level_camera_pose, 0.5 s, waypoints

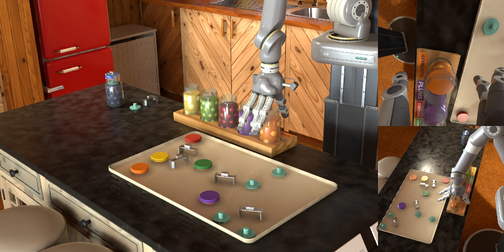R 240 713 1749, 0 100 0, -67 0 -74, 152, tips 0 -93 176, 30 122 160, 0 91 178, -30 123 158. Base. Camera 816, -2 38 92, 100 5 0
R560678687500600500433500426152t500500500i500500500m500500500r500500500 B500500500

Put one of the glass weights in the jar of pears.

R558664689500600500433500426122t500519500i500503497m500477500r500502498
